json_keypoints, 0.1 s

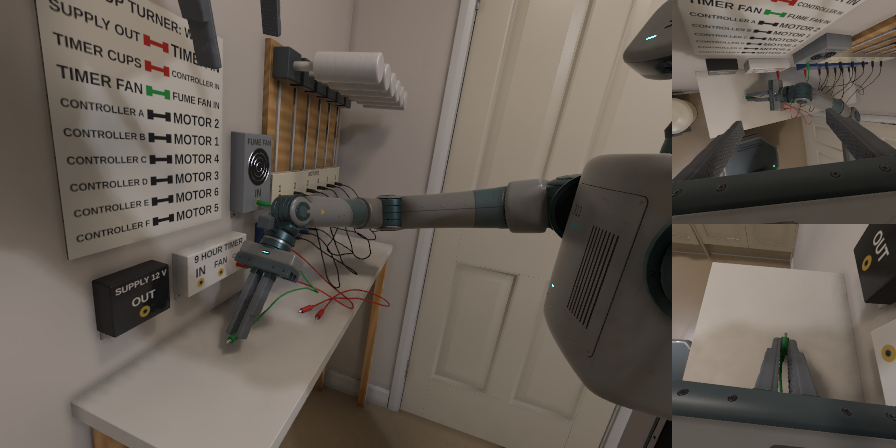R 648 85 45, 6 60 -80, 100 -9 0, 12. L 594 164 514, 18 -49 -85, 0 -87 50, 128. Base. Camera 336 510 403, 31 -92 -25, -93 -34 10
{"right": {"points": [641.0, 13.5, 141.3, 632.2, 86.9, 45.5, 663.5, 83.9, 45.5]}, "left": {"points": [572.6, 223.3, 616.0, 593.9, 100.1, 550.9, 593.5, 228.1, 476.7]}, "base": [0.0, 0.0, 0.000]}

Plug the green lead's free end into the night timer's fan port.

{"right": {"points": [608.0, 16.9, 172.1, 624.5, 87.8, 76.2, 643.6, 80.5, 76.2]}, "left": {"points": [572.3, 223.1, 616.2, 593.7, 99.9, 551.0, 593.2, 228.0, 476.8]}, "base": [-0.1, 0.0, 0.000]}
